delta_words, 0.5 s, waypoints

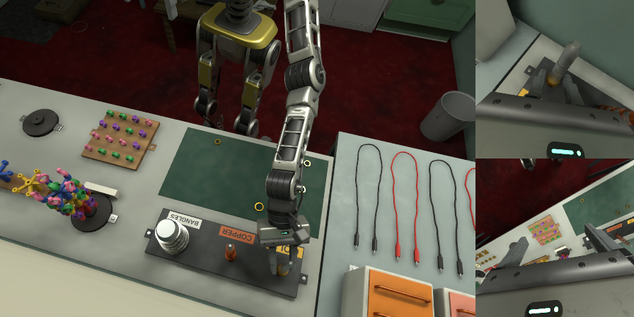R -184 359 570, 0 100 0, 86 0 -51, 110. L 114 695 86, 6 71 -70, -100 0 -9, 34. Base. Camera 759, 1 88 48, 100 -1 0

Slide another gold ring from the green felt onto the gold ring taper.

R right 0 L left 42 down 22 away 152 cw 8 B500500500
